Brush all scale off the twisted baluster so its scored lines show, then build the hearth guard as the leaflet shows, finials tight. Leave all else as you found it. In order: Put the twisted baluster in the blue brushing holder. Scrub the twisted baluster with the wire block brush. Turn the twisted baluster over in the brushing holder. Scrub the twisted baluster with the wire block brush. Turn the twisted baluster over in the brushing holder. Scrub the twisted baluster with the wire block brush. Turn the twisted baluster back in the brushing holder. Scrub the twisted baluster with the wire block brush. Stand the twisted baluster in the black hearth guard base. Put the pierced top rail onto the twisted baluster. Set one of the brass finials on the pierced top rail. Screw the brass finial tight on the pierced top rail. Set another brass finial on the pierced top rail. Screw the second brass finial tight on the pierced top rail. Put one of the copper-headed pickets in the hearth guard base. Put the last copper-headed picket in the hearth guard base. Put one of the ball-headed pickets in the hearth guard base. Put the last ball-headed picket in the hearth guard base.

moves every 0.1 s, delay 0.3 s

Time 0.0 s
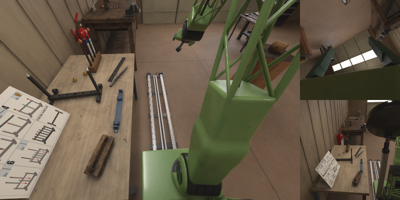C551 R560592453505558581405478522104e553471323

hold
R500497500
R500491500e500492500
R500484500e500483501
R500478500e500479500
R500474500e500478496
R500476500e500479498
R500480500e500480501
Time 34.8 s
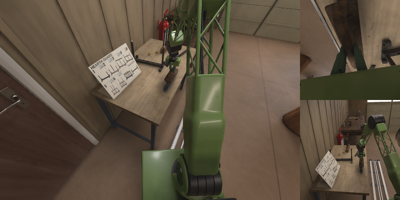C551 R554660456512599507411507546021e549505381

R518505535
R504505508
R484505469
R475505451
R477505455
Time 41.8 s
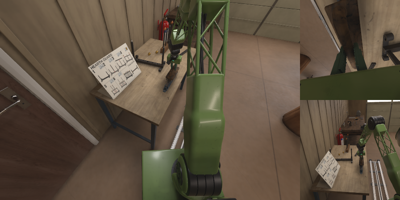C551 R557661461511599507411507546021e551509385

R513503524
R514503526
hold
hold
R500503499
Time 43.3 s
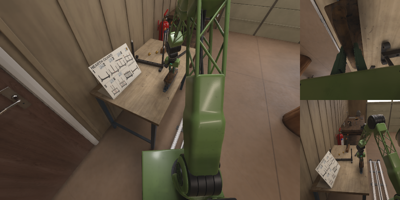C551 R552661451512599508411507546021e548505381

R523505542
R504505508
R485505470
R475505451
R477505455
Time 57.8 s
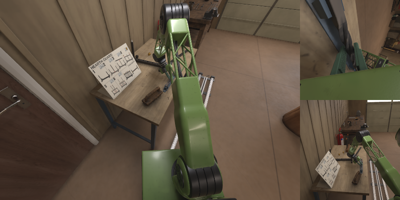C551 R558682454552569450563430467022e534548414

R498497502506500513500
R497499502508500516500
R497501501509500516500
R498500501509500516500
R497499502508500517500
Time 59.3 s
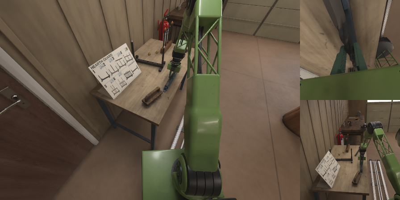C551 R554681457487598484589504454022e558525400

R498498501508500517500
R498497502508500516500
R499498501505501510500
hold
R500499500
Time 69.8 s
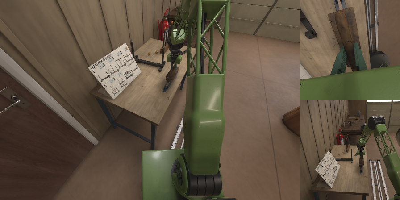C551 R557660461512599508588493454021e551508384

R515504529
R525504547
R523504542
R505504508
R485504470
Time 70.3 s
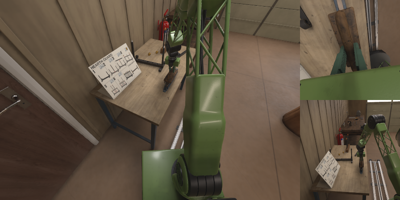C551 R555660457512599508588493454021e548504380

R475504451
R477504456
R495504491
R515504529
R525504547
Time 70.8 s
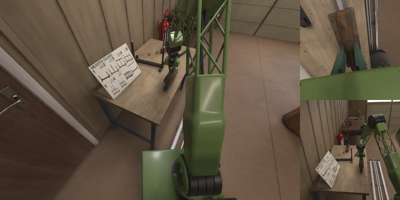C551 R551660450512599509589493454021e547504380

R523504542
R504504508
R485504470
R475504451
R478504456
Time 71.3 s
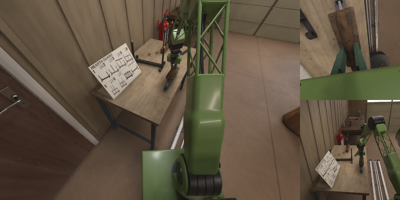C551 R558660464512599508588493454021e551509384

R496504491
R515504528
R525504547
R522504542
R504504508
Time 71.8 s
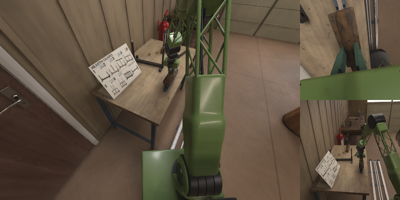C551 R551660450512599509589493454021e547503379

R485504471
R475504452
R477504456
R496504490
R516504528
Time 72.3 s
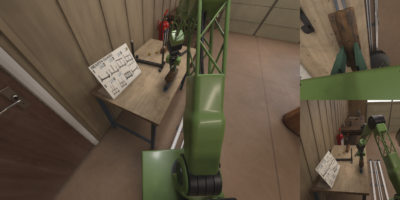C551 R555660458512599508589493454021e549506382

R525504547
R522504542
R504504508
R485504471
R475504451
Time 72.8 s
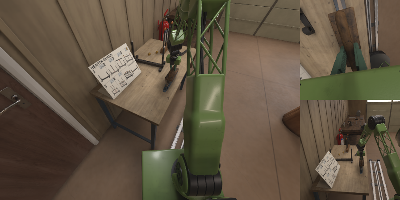C551 R556660459512599508588493454021e550507383

R477504456
R496504491
R516504528
R525504547
R522504542
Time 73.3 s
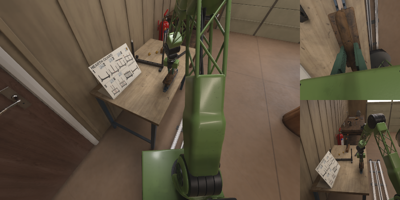C551 R550660449512599509588493454021e546502378

R504504508
R485504470
R475504451
R477504456
R496504491
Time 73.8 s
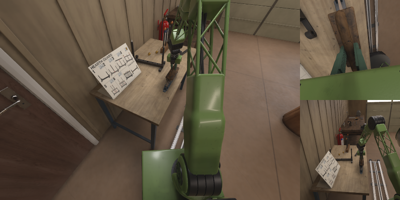C551 R557660461512599508588493454021e551508384

R515504529
R525504547
R522503542
R504503508
R485503470
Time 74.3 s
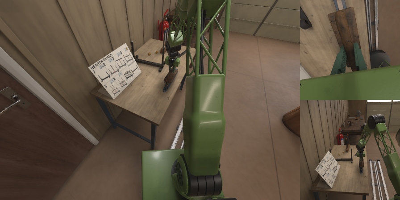C551 R555660457512599508588493454021e548504380

R475503451
R478503456
R496503491
R515503529
R525503548
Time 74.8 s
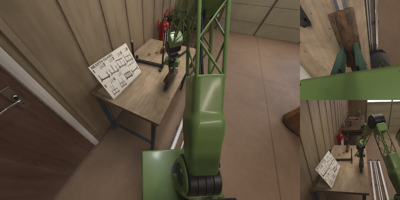C551 R552660453512599509589493454021e547504380

R523503542
R504503508
R485503470
R475503451
R476503453
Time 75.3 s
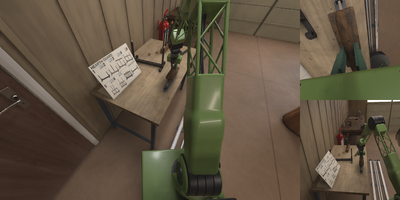C551 R558660464512599508588493454021e551509384

R485503470
R494503489
R499503498
hold
R503503506
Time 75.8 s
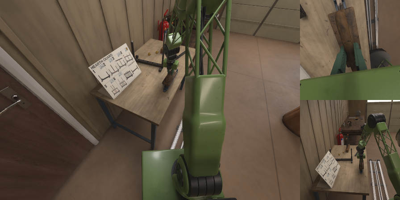C551 R549660446512599509589493454021e545501377

R521504541
R536505569
R519505534
R489505480
R475505453
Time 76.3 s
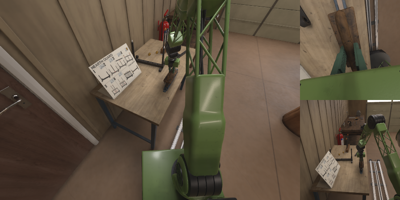C551 R555660457512599508588493454021e547504380

R478505456
R496505490
R515505528
R525505548
R523505543
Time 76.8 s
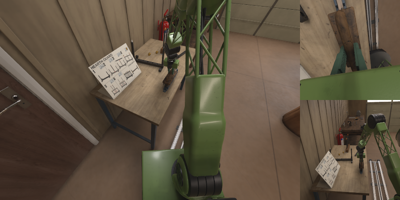C551 R550660448512599509589493454021e546502378

R505505508
R485505470
R475505451
R477505456
R496505491
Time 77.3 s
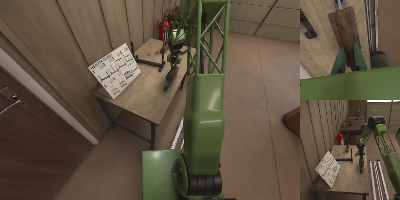C551 R557660461512599508588493454021e551508384

R515505528
R525505547
R523504543
R504504508
R485504470
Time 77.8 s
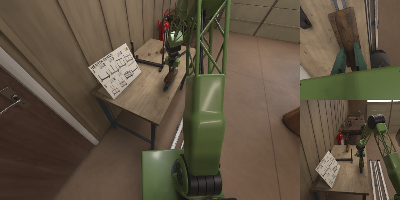C551 R555660457512599508588493454021e548505380

R475504451
R478504456
R495504491
R515504529
R525504547
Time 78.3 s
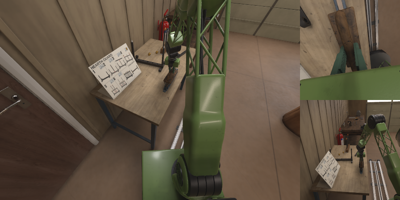C551 R553660453512599509589493454021e547504380

R523504542
R504504508
R485504471
R475504451
R477504456
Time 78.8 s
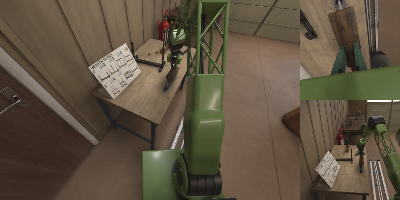C551 R558660464512599508588493454021e551509385

R496504491
R516504529
R525504547
R522504542
R504504508
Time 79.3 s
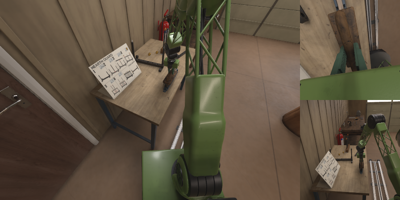C551 R551660450512599509588493454021e546503379

R485504470
R475504451
R477504456
R496504491
R515504528
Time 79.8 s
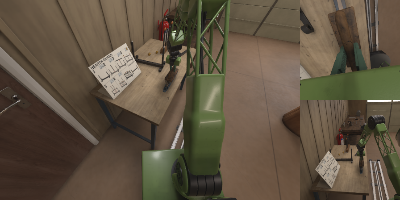C551 R554660456512599509588493454021e549506382

R525504547
R523504543
R504504508
R484504470
R475504451
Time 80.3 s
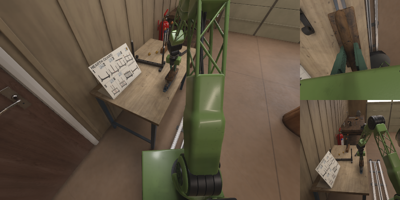C551 R556660459512599508588493454021e550507383

R478504456
R496504491
R515504529
R525504547
R523504542
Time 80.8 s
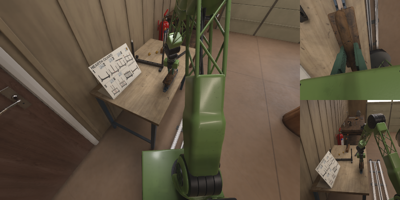C551 R550660448512599509589493454021e546502378

R504504508
R485504471
R475504451
R477504456
R495504491
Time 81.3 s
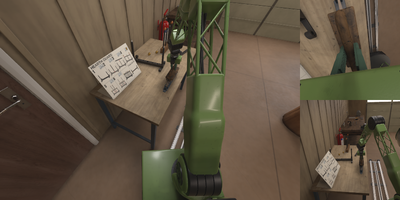C551 R557660461512599508588493454021e551508384

R516504528
R525504547
R522504543
R504504508
R485504470
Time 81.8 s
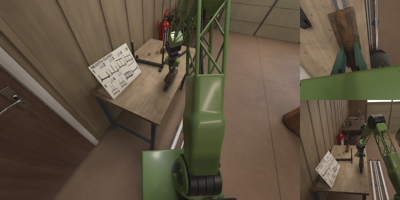C551 R555660457512599508588493454021e548505380

R475504451
R478503456
R496503490
R515504529
R525503548
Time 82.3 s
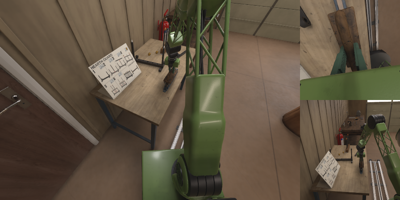C551 R551660451512599509589493454021e547504380

R523503542
R504503507
R484503470
R475503452
R478503457
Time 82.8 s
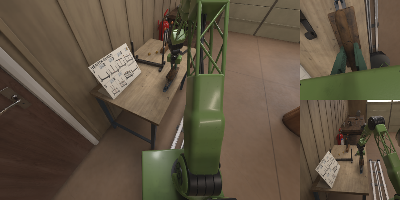C551 R558660464512599508588493454021e551509385

R496503491
R513503525
R514503526
R505503509
hold
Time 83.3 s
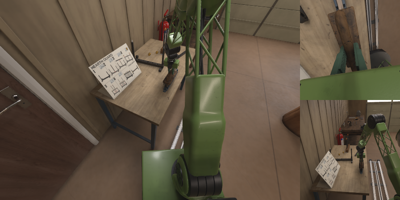C551 R552660451512599508589493454021e546503379

hold
R511504522
R519505536
R505505508
R485505470
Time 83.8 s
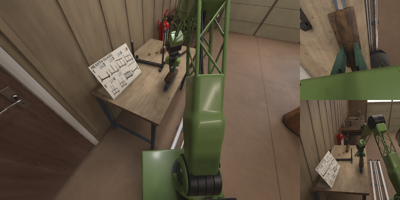C551 R555660457512599508588493454021e549505382

R475505452
R477505456
R495505490
R516505528
R525505547
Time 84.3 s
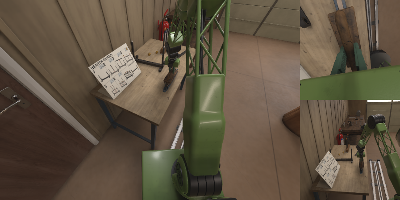C551 R551661451512599509589493454021e547504380

R523505543
R504505508
R485505470
R475505451
R478504456
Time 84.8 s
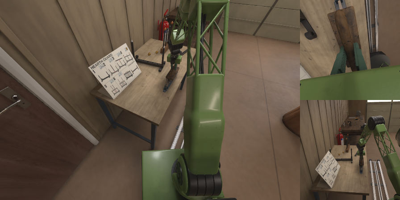C551 R558661464512599508588493454021e551509385

R496504491
R515505529
R525504547
R523504542
R504504508
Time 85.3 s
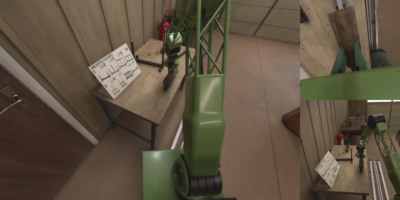C551 R551660450512599509588493454021e546503379

R484504471
R475504451
R478504456
R496504491
R515504528
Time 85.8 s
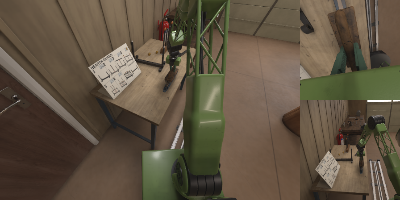C551 R554661456512599508588493454021e549507383

R525504547
R523504543
R504504508
R485504470
R475504451
